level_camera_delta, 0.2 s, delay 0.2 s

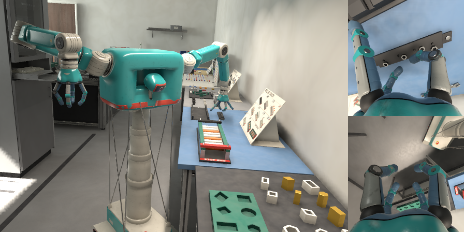R -369 257 1011, 0 100 0, 98 0 18, 49, tips 0 -31 123, 31 0 123, 0 31 123, -31 0 123. L 393 514 2038, 0 100 3, -36 -3 93, 23, tips 0 18 111, 93 0 111, 0 -18 111, -95 0 110. Base. Camera 559, 2 27 96, 100 -6 0

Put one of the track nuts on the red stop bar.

R500500500500500500500t500500500i500500500m500499500r501500500 L501501504501500499500t500500500i503500497m500500500r498500498 B500500500
